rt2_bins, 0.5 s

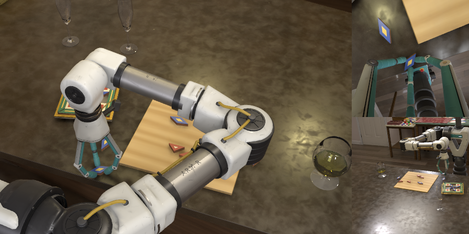R 388 -18 837, 0 0 -100, -74 -68 0, 23, tips 0 -19 199, 16 10 199, -14 9 199. Base. Camera -238 -502 1820, 64 28 -72, 40 -92 0

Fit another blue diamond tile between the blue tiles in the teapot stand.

0 133 133 149 128 128 123 243 128 128 128 128 128 128 127 127 128 128 128 128
